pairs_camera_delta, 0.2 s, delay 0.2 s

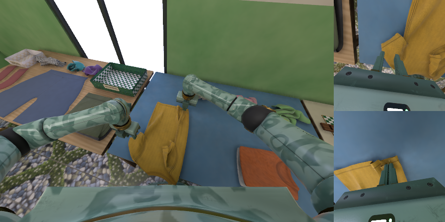R 111 -16 695, -1 54 84, 95 26 -15, 1. L -175 122 548, 0 59 81, 95 24 -17, 28. Base. Head 0 54. Camera 1370, 0 -58 -81

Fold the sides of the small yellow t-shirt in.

R: position x=+26 y=-9 z=-26 rotation rx=+1.1 ry=-3.1 rz=+2.2 grip=-1 | L: position x=+0 y=+0 z=+0 | base forward=+0 left=+0 turn_left=+0.0
